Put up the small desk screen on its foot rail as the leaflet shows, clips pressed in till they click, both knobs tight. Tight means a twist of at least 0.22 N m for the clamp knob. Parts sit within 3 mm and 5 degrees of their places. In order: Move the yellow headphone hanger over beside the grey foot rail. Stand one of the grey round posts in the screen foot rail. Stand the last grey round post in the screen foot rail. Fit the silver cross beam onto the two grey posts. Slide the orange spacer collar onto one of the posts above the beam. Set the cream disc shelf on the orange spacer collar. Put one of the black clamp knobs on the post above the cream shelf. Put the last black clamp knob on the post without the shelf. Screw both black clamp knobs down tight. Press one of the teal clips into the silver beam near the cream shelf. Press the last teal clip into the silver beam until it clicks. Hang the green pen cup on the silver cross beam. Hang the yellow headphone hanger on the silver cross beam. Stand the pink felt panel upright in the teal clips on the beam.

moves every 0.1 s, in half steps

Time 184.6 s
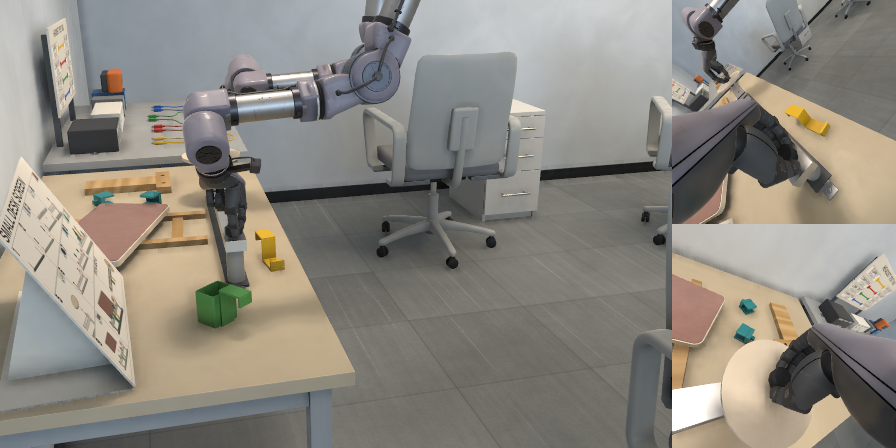C520 R419614703500600498410500544025t515526624i522566626m505566625r488543555l472540551e523559696 L452621572501600500493500400023t519472624i522435625m505434625r488457556l472460551e517552578

R501500504500490500500 L502500499500498500500
R501500504500462500500i500501500 L501500502500488500500i500499500
R501500504500430500500t499500500i500501500m500501500 L501500502500476500500t500501500m500500499
R501500504500404500500t499499500i500502500m500502500 L501500502500464500500t500502500i500498500m500499500
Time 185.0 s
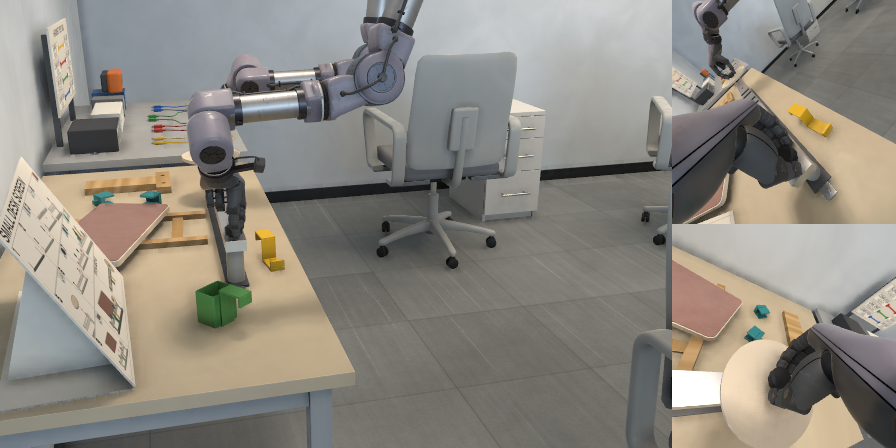C520 R420614703500600499402500519030t516523624i522568626m505567625r488543555l472540551e524560701 L452621572501600500502500400027t520474624i522433625m505431625r488457556l472460551e519553577

R499500502500390500500t499495500i501506500m500506500r500499502l500499502 L499500502500460500500t499506500i501494500m500494500r500501502l500501502
R498498501500382500500t500494500i501508499m500507500r500499505l500499504 L501500502500458500500t497508500i501492500m500491500r500502506l500501504
R498496499498376499500i500505500r500499505l500499504 L501500502500456500500t496506500m500494500r500503507l501502505
R499496498498376499500t500498500m500503500r500499505l500499505 L499500502500456500500m500499500r500502506l500502505
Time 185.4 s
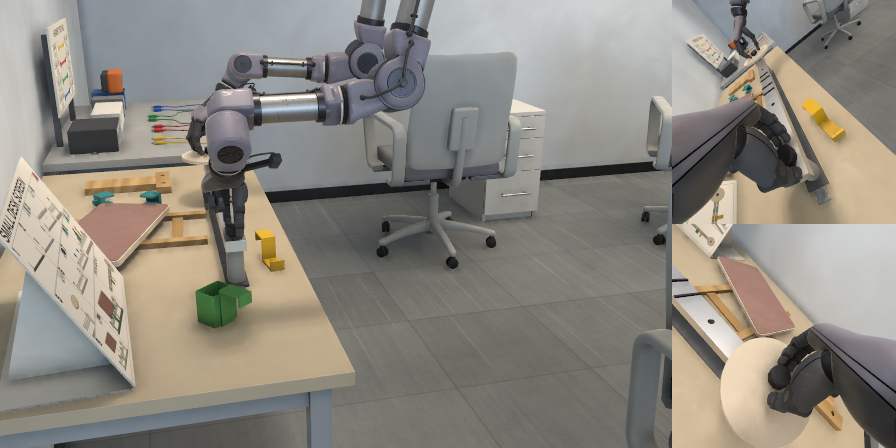C520 R420614704502600500419502442042t515518624i523576625m505574625r488542560l473539555e517560719 L452621572501600500532500405041t517481624i523426625m505424625r489459561l473461555e529555576

R498496499496374499500r500499505l500499504 L498500501501454502500m500501500r500501504l500501504
R498496499496374499500i500499500r500499505l500499503 L498500501501456502500t499500500r500500503l500500503
R498496499496374499500 L500500500500454500500
R498496499498378499500l500500501 L498500501500456500500
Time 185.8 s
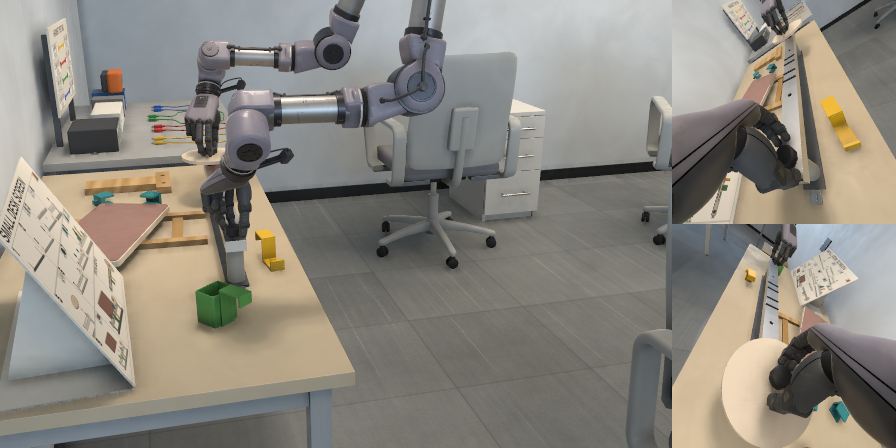C520 R419614704502600501484502401043t515518624i523576626m505575625r489540565l473538559e495553723 L452621573501600501558500418042t516482624i523425625m505425625r489460565l473462559e538557577

R499496496498374499500 L501500502500456500500r500500501
R501496496498376499500 L500500500499456502500
R501496496498376499500 L500500500499456502500
R501496496499390498500 L501500502500462500500
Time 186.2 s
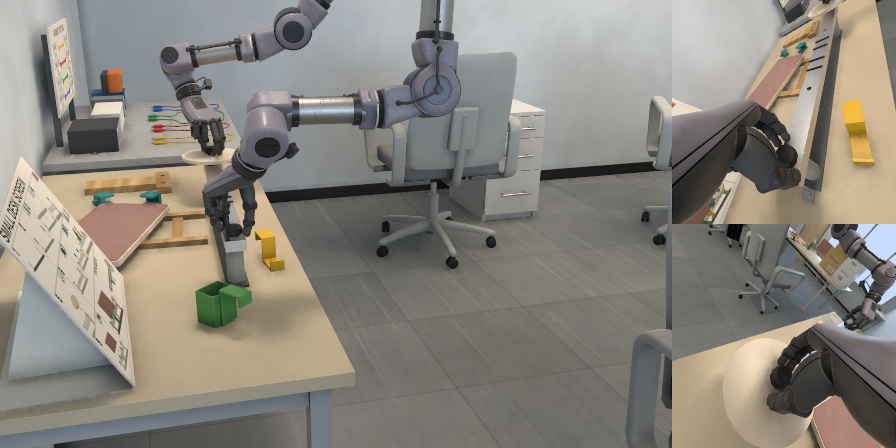C520 R419614704500600501574501433043t515518624i523575626m505575625r489540566l473538559e472538710 L452621573500600501584500445042t515482624i523425625m505425625r489460566l473462559e545559582

R501494496499408498500 L499500502500468500500
R501496498499442498500 L500500500500480500500
R502498499
R502498499500494500500 L500500500
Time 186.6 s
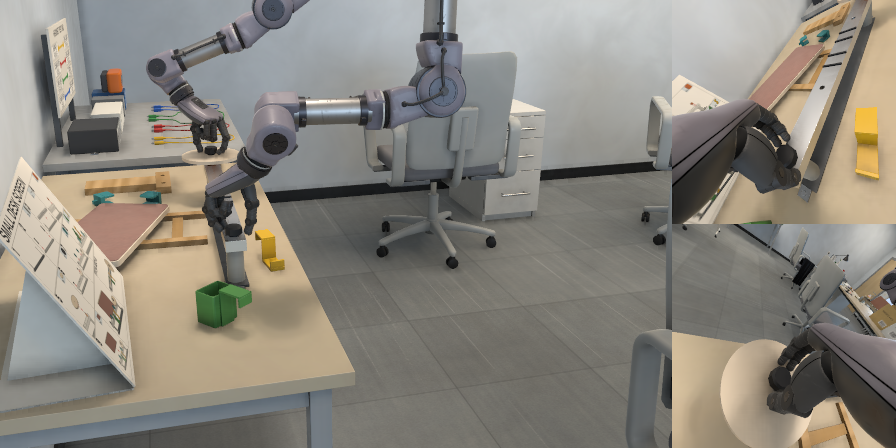C520 R419614703501600501596500471043t515518624i523575626m505575625r489540566l473538559e463527701 L451621573500600501591500459042t515482624i523425625m505425625r489460566l473462559e548560585

hold
hold
R498500501500502500500t500502500i500498500m500499500 Lt500498500i500502500m500501500
Rt500505500i499494500m500495500 Lt500495500i500505500m500505500
